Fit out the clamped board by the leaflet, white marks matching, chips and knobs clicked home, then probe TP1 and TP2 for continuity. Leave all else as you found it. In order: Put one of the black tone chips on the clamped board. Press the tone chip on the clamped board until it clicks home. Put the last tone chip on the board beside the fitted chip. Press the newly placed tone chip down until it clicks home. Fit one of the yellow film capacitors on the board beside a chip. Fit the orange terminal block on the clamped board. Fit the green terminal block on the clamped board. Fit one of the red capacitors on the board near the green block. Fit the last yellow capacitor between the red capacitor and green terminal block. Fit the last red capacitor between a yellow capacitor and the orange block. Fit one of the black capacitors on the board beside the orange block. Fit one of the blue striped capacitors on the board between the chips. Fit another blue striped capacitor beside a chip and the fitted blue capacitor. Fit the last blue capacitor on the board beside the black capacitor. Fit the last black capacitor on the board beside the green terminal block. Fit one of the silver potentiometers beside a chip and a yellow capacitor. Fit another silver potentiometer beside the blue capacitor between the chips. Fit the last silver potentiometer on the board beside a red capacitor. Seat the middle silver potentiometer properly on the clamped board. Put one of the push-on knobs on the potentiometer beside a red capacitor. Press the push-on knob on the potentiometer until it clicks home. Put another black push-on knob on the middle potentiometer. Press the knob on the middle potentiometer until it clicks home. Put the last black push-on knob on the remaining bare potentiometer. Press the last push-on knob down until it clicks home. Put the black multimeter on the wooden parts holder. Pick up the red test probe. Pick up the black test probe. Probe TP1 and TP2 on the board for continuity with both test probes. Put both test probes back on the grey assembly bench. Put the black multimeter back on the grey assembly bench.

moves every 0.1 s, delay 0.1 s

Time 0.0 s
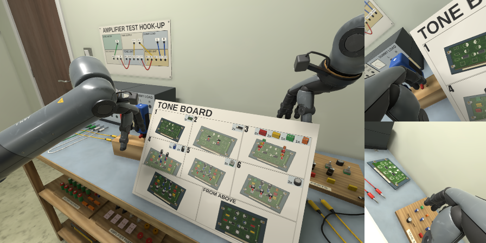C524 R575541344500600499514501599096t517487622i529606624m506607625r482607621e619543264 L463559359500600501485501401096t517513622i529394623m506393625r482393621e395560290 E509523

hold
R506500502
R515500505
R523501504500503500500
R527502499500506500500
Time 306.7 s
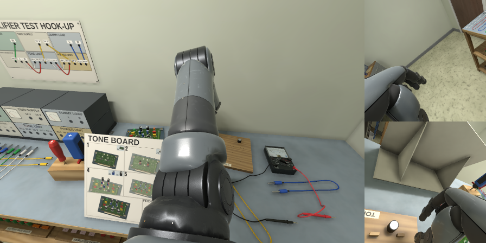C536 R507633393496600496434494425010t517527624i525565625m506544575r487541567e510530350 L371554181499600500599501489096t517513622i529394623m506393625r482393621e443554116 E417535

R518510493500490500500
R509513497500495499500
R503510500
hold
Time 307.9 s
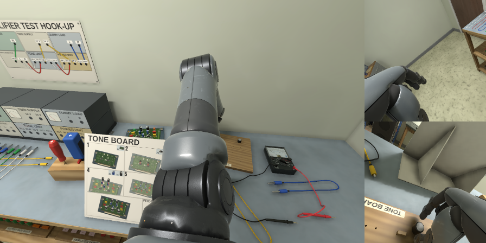C536 R514642387497600495444494417016t517524624i525569625m506544575r487541567e513535351 L371554181499600500599501489096t517513622i529394623m506393625r482393621e443554116 E417535

hold
hold
R501500500t500504500i500497500
Rt500506500i500495500
R501501500t500506500
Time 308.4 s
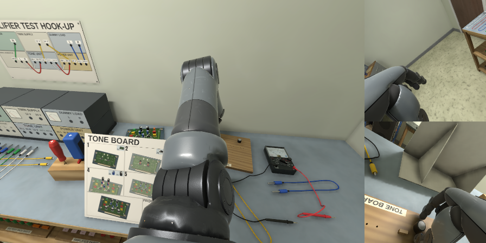C536 R514643388497600495444494417014t517526624i525567625m506544575r487541567e514536352 L371554181499600500599501489096t517513622i529394623m506393625r482393621e443554116 E417535

Rt500505500i500495500
Rt500505500i500495500
Rt500505500i500495500
R500500500t500502499i500498499
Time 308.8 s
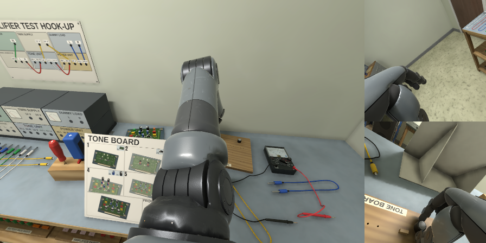C536 R514643388497600495444494417007t517530624i525562625m506544575r487541567e514536352 L371554181499600500599501489096t517513622i529394623m506393625r482393621e443554116 E417535

R500497500t501506498i500495498m500500499r500500499
R500492500t501510497i499491497m500500497r500500497
R500482500t501511497i499490497
R496476501i499490497m500500497r500500497
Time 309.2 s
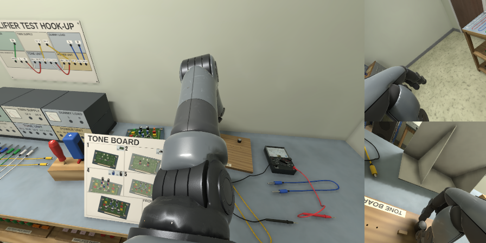C536 R514641387497600495444494417005t516531623i525561625m506544573r487541565e514535351 L371554181499600500599501489096t517513622i529394623m506393625r482393621e443554115 E417535

R480480506t502510497m500500497r500500497
R463488511i499490497m500500497r500500497
R453494515500502500500m500500497r500500497
R449498516500505500500
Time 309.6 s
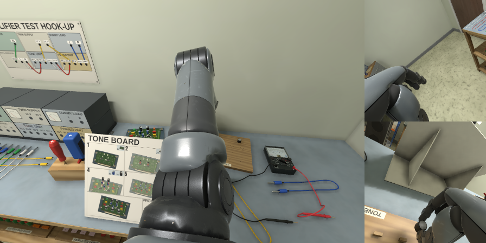C536 R504633391497600495444494417004t515532623i525561625m506544569r487541561e510531350 L371554181499600500599501489096t517513622i529394623m506393625r482393621e443554116 E417535

R448498516500510500500t503510498m500500497r500500497
R448497516500515500500
R448497515500517501500
R448498515500517501500m500500497r500501498
